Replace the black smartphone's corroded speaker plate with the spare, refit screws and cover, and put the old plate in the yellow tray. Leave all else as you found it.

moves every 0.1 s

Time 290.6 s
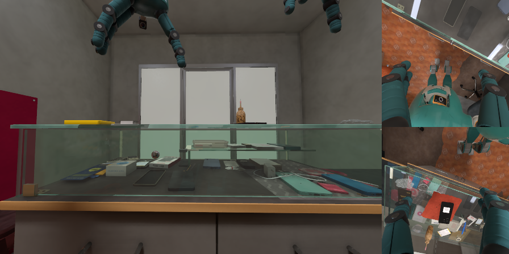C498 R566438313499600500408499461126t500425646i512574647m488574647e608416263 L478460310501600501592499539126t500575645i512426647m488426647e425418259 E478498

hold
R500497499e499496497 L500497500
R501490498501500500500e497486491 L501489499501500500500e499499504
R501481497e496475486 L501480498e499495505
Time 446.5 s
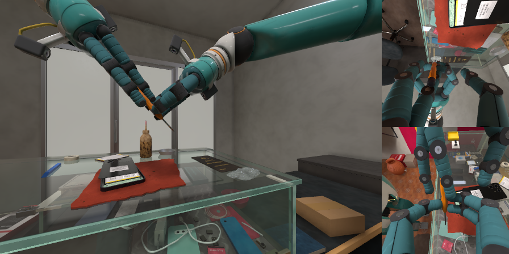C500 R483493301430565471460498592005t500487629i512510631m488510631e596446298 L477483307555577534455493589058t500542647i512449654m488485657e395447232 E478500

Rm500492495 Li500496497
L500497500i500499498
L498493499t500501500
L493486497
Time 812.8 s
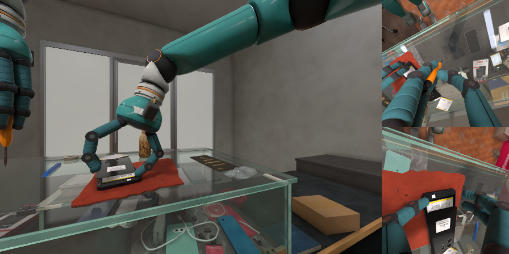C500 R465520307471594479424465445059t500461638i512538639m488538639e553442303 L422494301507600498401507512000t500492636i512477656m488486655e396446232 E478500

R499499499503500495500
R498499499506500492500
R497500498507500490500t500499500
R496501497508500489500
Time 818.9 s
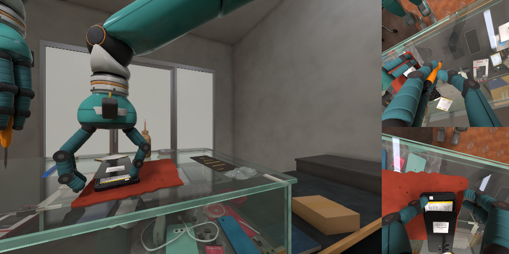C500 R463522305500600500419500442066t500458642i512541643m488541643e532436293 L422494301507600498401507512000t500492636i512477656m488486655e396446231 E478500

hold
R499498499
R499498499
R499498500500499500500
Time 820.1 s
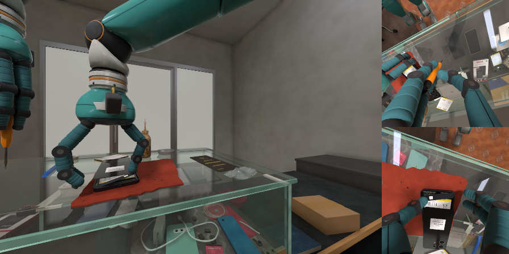C500 R462520305500600500425500434066t500458641i512541643m488541643e532435293 L422494301507600498401507512000t500493636i512477656m488486655e396446231 E478500

R499500500500495500500
R499499501500496500500
R500500501500496500500
R500501500500495500500
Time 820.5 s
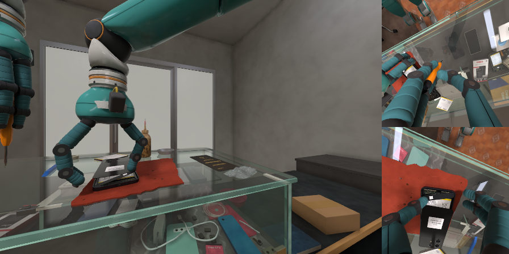C500 R462520305500600500430500429066t500458641i512541643m488541643e532436294 L422493301507600498401507512000t500492636i512477656m488486655e396445232 E478500

R499500500500496500500
R499500500500497500500
hold
hold
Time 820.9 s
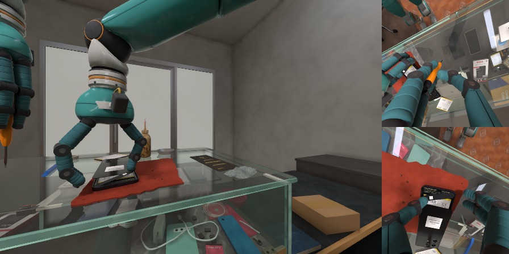C500 R462520305500600500433500426066t500458641i512541643m488541643e532436294 L422494301507600498401507512000t500493636i512477656m488486655e396445232 E478500

hold
hold
R500501500
R500502500
R500503500
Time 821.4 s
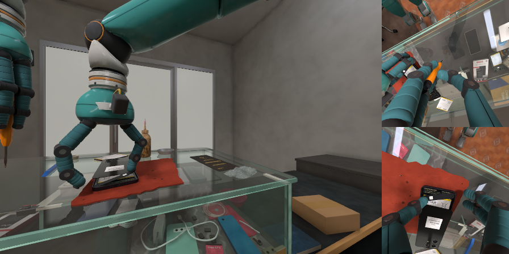C500 R462520305500600500433500426066t500458641i512541643m488541643e532436294 L422494301507600498401507512000t500493636i512477656m488486655e396445232 E478500

hold
R499502499
R499502499
R500502500
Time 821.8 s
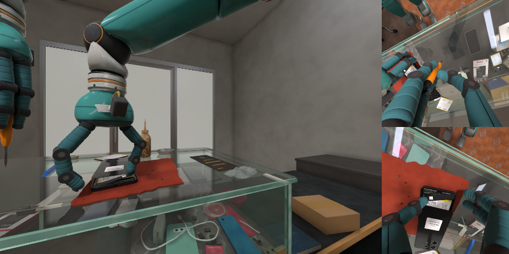C500 R462521305500600500433500426066t500458641i512541643m488541643e532437294 L422494301507600498401507512000t500492636i512477656m488486655e396445232 E478500

R500502500
R500502500
Rt500502501
R501501501
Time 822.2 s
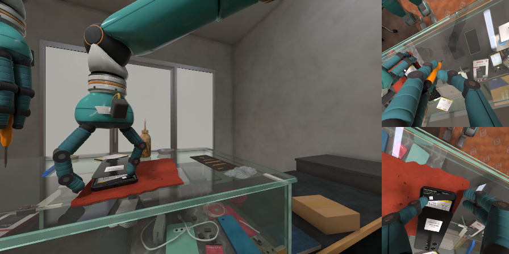C500 R462522305500600500433500426066t500458642i512541643m488541643e532437295 L422494301507600498401507512000t500492636i512477656m488486655e396445232 E478500

hold
R501500501t500501500
R501499501t500500499
R502499501t500499499
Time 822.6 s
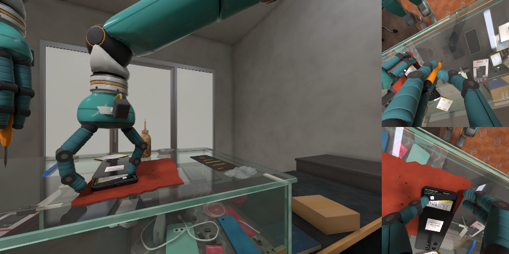C500 R462522306500600500433500426065t500459642i512541643m488541643e533437295 L422494301507600498401507512000t500493636i512477656m488486655e396445232 E478500

R501498501
R501494501
R500492501
R500495501
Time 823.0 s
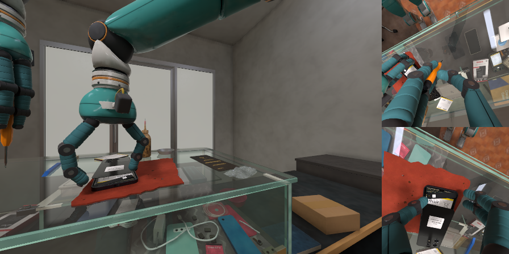C500 R462519306500600500433500426066t500458641i512541643m488541643e533436295 L422494301507600498401507512000t500493636i512477656m488486655e396445232 E478500

hold
R500500500
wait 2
R500496500500498500500t500504495i500491489m500491489
R501494500500495500500t500511489i500488488m500488488e501496497
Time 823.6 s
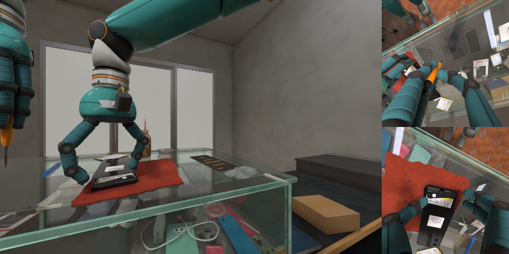C500 R462519306500600500434500425061t500459640i512538640m488538640e534436295 L422494301507600498401507512000t500492636i512477656m488486655e396445232 E478500

R501495501500490500500t500511489i500489490m500489490
R501498501500485500500i500490496m500491496
R502503501500483500500t500503497i500490499m500489499
R501501502501482500500t500502500i500489500m500489500
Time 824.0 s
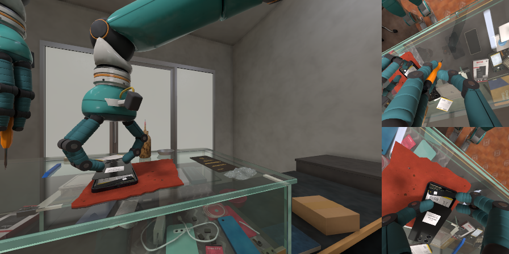C500 R463518306500600500450500413036t500471629i512524631m488524631e535437295 L422494301507600497401507512000t500493636i512477656m488486655e396446232 E478500

R501501501501482500500t500505500i500495500m500495500
R501501500500482500500t500508500i500495500m500496500e501502502
R501501501500482500500t500505500
R501501502500483500500t500504500i500498500
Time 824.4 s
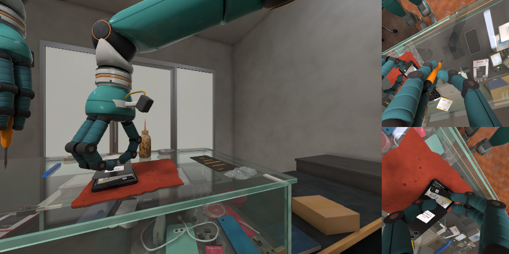C500 R463518307500600500476500403022t500477629i512517631m488517631e535439297 L422494301507600498401507512000t500493636i512477656m488486655e396446232 E478500

R501501501500483500500t500504500
R501501501500482500500t500505500
R502501501501482500500t500501499i500498499m500498499
R502501501501482500500t500504498i500496498m500495498e501502502
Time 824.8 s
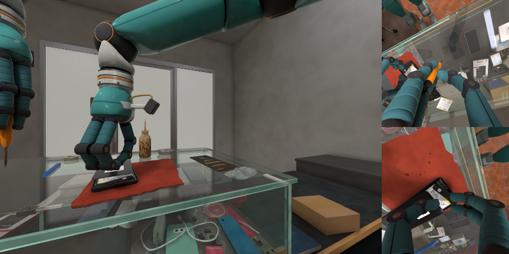C500 R464519308500600500503500400017t500482629i512516631m488516630e537441298 L422494301507600498401507512000t500492636i512477656m488486655e396446231 E478500

R501501501500483500500t500501500i500499500m500499500
R501501502500483500500t500501501i500501501m500501501
R501501502500482500500i500502501
R501501501500482500500e501502501
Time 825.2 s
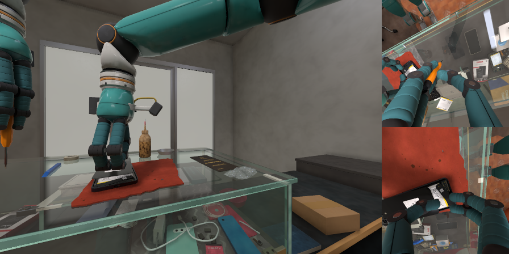C500 R464519308500600500529500404015t500483629i512515630m488515630e538443300 L422494301507600498401507512000t500492636i512477656m488486655e396446232 E478500

R501502501500483500500m500501500
R501501500501483500500
R502502501500482500500
R501501501500482500500
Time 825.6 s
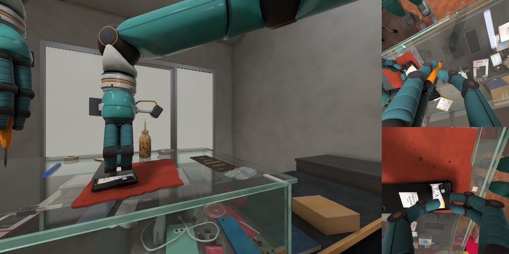C500 R465520308500600500554500416016t500483630i512516631m488516631e539444300 L422494301507600498401507512000t500493636i512477656m488486655e396446232 E478500

R501501502500483500500
R501502501501484500500e500501501
R501505500500489500500
R500507500500494500500
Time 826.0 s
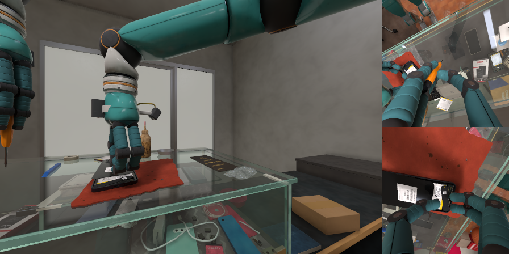C500 R465521309500600500572500430016t500483630i512516631m488516631e539446301 L422494301507600498401507512000t500493636i512477656m488486655e396446232 E478500

hold
hold
hold
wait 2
R500502500501500501500t500502500i500499500m500499500
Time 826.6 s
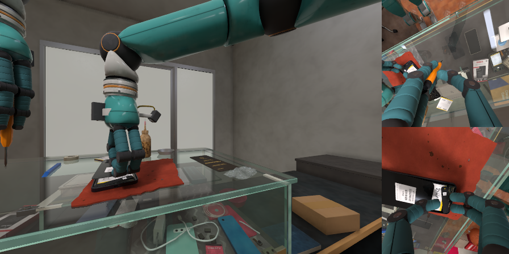C500 R465522309500600500573500431016t500483630i512516631m488516631e539446302 L422494301507600498401507512000t500492636i512477656m488486655e396446232 E478500

R500504500503500502500t500504498i500497499m500497499
R501505499503500503500t500502499i500498499m500498499
R501504499503500503500t500504498i500496499m500496499
R501504500502500502500t500499501i500500501m500500501
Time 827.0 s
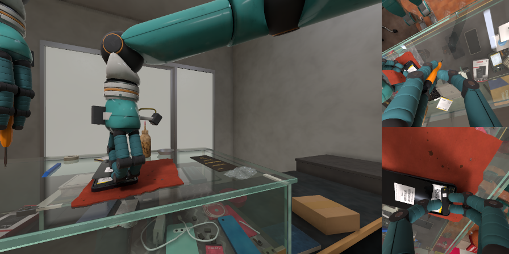C500 R465524309496600504573506431010t500486628i512513630m488513630e541446302 L422494301507600498401507512000t500493636i512477656m488486655e396446232 E478500

R500503500t500499501i500501501
R500503501
R500503501
R500503500
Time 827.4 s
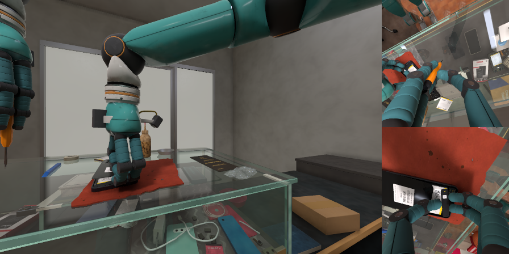C500 R465525309495600505573507432011t500485629i512514631m488514631e541446302 L422494301507600498401507512000t500493636i512477656m488486655e396446232 E478500

hold
hold
R500501500
Rm500501500
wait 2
R500501500t500505500i500495500m500496501
hold
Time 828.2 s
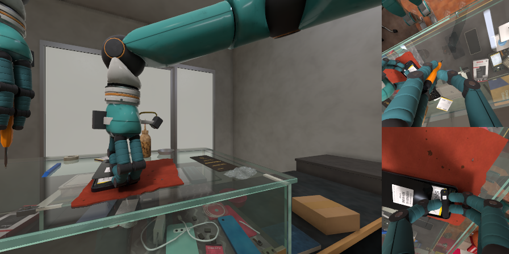C500 R465525309495600505573507432009t500486629i512513631m488513630e541447302 L422494301507600498401507512000t500492636i512477656m488486655e396446232 E478500

Ri500495500m500496500
Rt500504500i500495500m500495500
Ri500495500
Rt500503501i500498500m500496501
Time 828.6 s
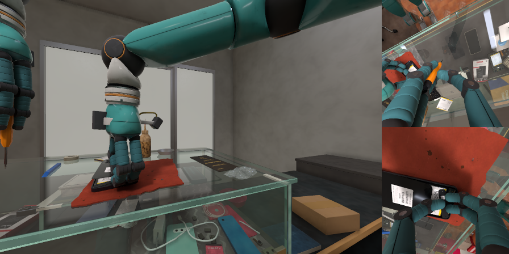C500 R465526309495600505573507432000t500492629i512507631m488507630e541447302 L422494301507600498401507512000t500493636i512477656m488486655e396446232 E478500

Rt500499500i500499499m500501500
Rt500500499i500498498m500500499
Rt500501498i500497498m500499499
Ri500497498
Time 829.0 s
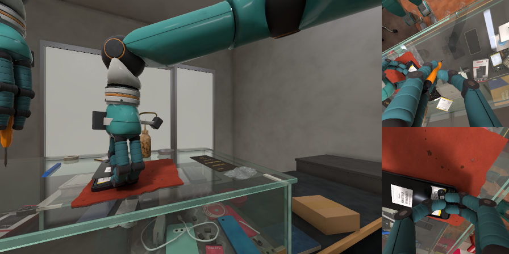C500 R465526309495600505573507432000t500492628i512507631m488506630e541447302 L422494301507600498401507512000t500493636i512477656m488486655e396446232 E478500

R499500500i500497499
Rt500500501i500498499
Rt500500501i500499500
Ri500499500
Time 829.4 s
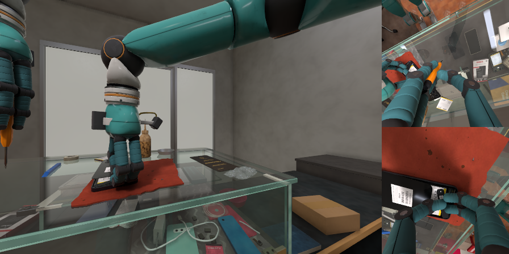C500 R465526309495600505573507432000t500493628i512505630m488505630e541447302 L422494301507600498401507512000t500492636i512477656m488486655e396446232 E478500

Rt500501500m500499500
Rt500502499i500498499
Ri500498499m500498499
Rt500502499i500498499
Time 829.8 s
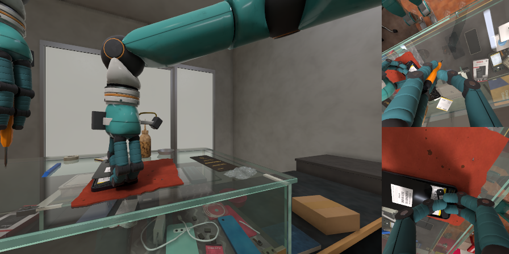C500 R465526309495600505573507432000t500494628i512504630m488505630e541447302 L422494301507600498401507512000t500492636i512477656m488486655e396446232 E478500

Rt500501500i500499500m500499500
hold
Rt500502499i500498499m500498499
Rm500498499
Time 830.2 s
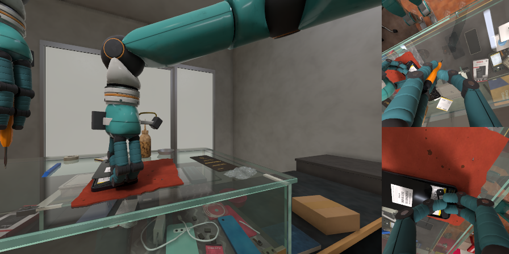C500 R465526309495600505573507432000t500494628i512504630m488504630e541447302 L422494301507600498401507512000t500493636i512477656m488486655e396446232 E478500

hold
Rt500502499i500498499
hold
hold
R500499500
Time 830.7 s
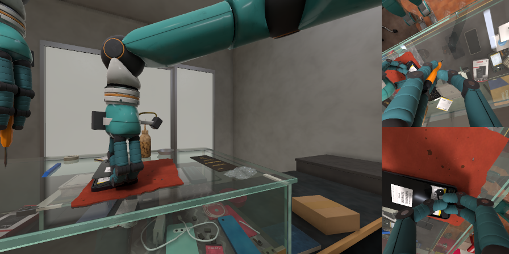C500 R465526309495600505573507432000t500494628i512503630m488504630e541447302 L422494301507600498401507512000t500492636i512477656m488486655e396446232 E478500

R500498500
R500497500t500500501i500499500m500500501
Rt500500501m500500501
Rt500501500m500499500
hold
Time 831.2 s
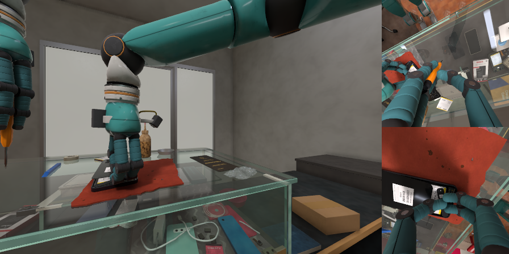C500 R465525309495600505573507432000t500494629i512504630m488504631e541446302 L422494301507600498401507512000t500492636i512477656m488486655e396446232 E478500

hold
hold
hold
hold
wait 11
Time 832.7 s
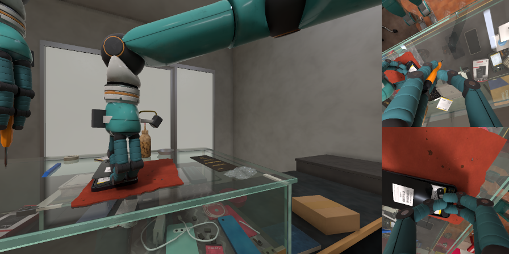C500 R465525309495600505573507432000t500494629i512504630m488504631e541446302 L422494301507600498401507512000t500492636i512477656m488486655e396446232 E478500

hold
hold
hold
hold
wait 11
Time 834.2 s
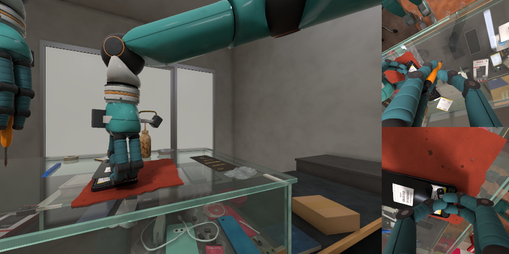C500 R465525309495600505573507432000t500494629i512504630m488504631e541446302 L422494301507600498401507512000t500492636i512477656m488486655e396446232 E478500

hold
hold
hold
hold
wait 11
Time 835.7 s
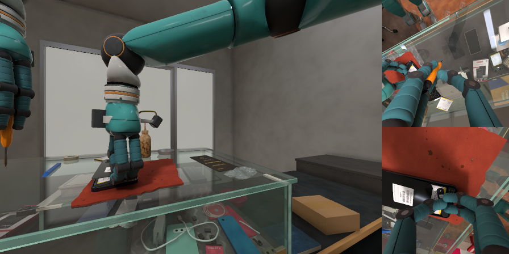C500 R465525309495600505573507432000t500494629i512504630m488504631e541446302 L422494301507600498401507512000t500492636i512477656m488486655e396446232 E478500

hold
hold
hold
hold
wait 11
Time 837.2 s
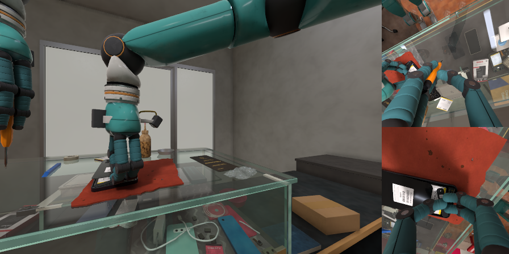C500 R465525309495600505573507432000t500494629i512504630m488504631e541446302 L422494301507600498401507512000t500492636i512477656m488486655e396446232 E478500

hold
hold
hold
hold
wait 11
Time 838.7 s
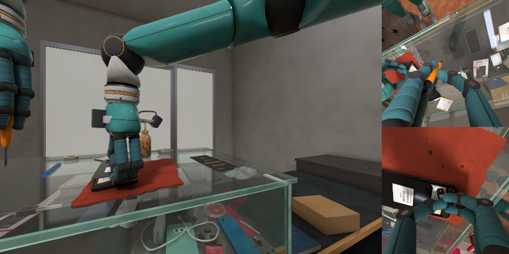C500 R465525309495600505573507432000t500494629i512504630m488504631e541446302 L422494301507600498401507512000t500492636i512477656m488486655e396446232 E478500

hold
hold
hold
hold
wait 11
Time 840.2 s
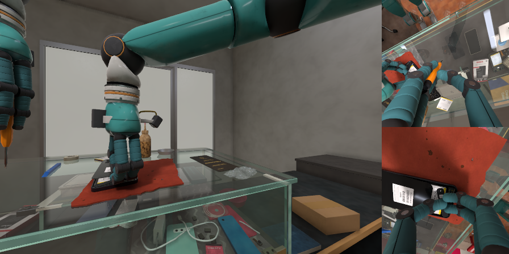C500 R465525309495600505573507432000t500494629i512504630m488504631e541446302 L422494301507600498401507512000t500492636i512477656m488486655e396446232 E478500

hold
hold
hold
hold
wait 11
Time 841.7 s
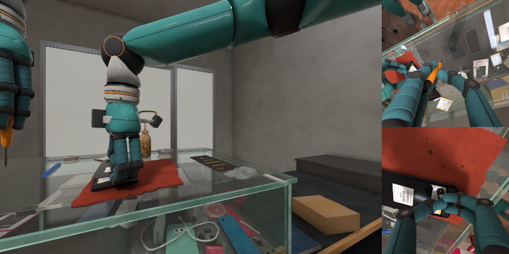C500 R465525309495600505573507432000t500494629i512504630m488504631e541446302 L422494301507600498401507512000t500492636i512477656m488486655e396446232 E478500

hold
hold
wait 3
R500499500t500500499i500500499m500500499
R500498500t500496500i500504500m500504500
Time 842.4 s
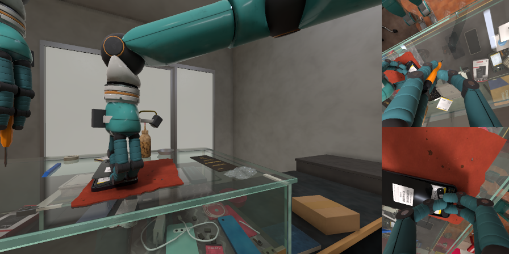C500 R465525309495600505573507432000t500494629i512504630m488504630e541446302 L422494301507600498401507512000t500493636i512477656m488486655e396446232 E478500

R498497499499498499500t500492500i500509500m500509500
R497498499499496498500t500491501i500510501m500510501
R496500498498496498500
R495499498498496498500
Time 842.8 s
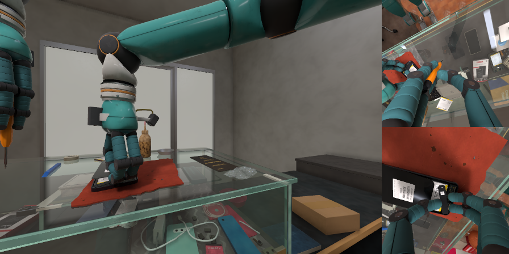C500 R464524308498600502576503435012t500485630i512514631m488514631e539447302 L422494301507600498401507512000t500492636i512477656m488486655e396446232 E478500

R495499498498495498500m500501500
R496499498499495499500
R498500499
hold
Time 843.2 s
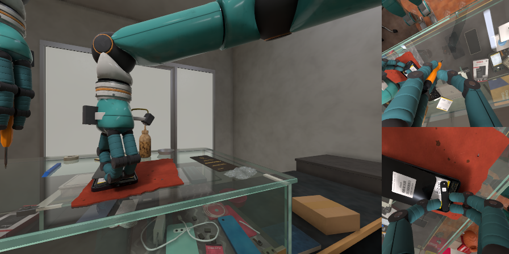C500 R462524308499600501579501439013t500484630i512514631m488514631e537448302 L422494301507600498401507512000t500492636i512477656m488486655e396446232 E478500

hold
hold
hold
R500500501499500498500
R501501501498500497500
